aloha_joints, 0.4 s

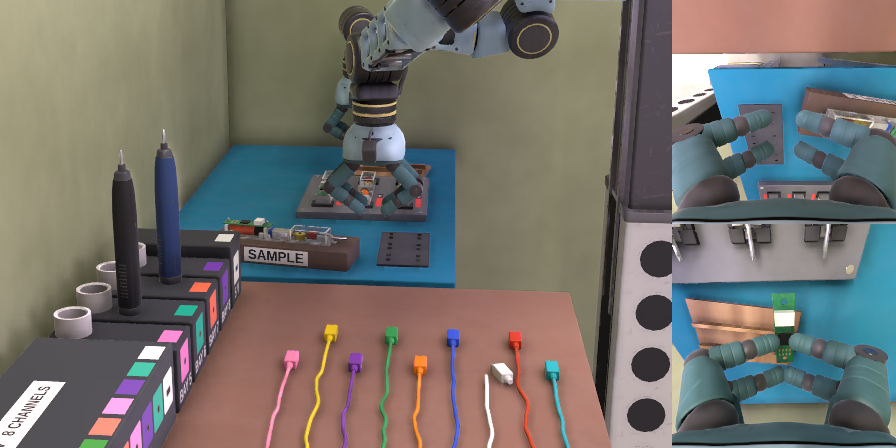R joints -9 26 -6 109 19 -96 15, 357 -307 50, 0 -8 -100, 100 -2 1, 7, tips 19 -11 109, 19 12 110, -19 6 107, -19 -6 108. L joints 54 61 -99 124 -129 69 70, 301 207 74, 0 0 -100, 100 -3 0, 20, tips 18 18 109, 19 -19 109, -19 -18 109, -19 18 109. Torso joints 876. Base. Camera 222 1682 526, 8 -95 -30, -100 -9 0
[0.949, 1.072, -1.723, 2.170, -2.245, 1.198, 1.221, 0.18, 0.018, 0.018, 0.109, 0.019, -0.019, 0.109, -0.019, -0.018, 0.109, -0.019, 0.018, 0.109, -0.165, 0.446, -0.113, 1.909, 0.339, -1.682, 0.259, 0.06, 0.019, -0.011, 0.109, 0.019, 0.012, 0.110, -0.019, 0.006, 0.107, -0.019, -0.006, 0.108, 0.876, 0.000, 0.000, 0.000]

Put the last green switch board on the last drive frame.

[0.949, 1.072, -1.723, 2.170, -2.246, 1.198, 1.221, 0.18, 0.019, 0.019, 0.109, 0.019, -0.018, 0.109, -0.019, -0.017, 0.109, -0.019, 0.018, 0.109, -0.016, 0.600, -0.468, 1.967, 0.452, -1.608, -0.406, 0.00, 0.019, -0.006, 0.106, 0.019, 0.004, 0.105, -0.019, 0.002, 0.105, -0.019, -0.002, 0.105, 0.876, 0.000, 0.000, 0.000]
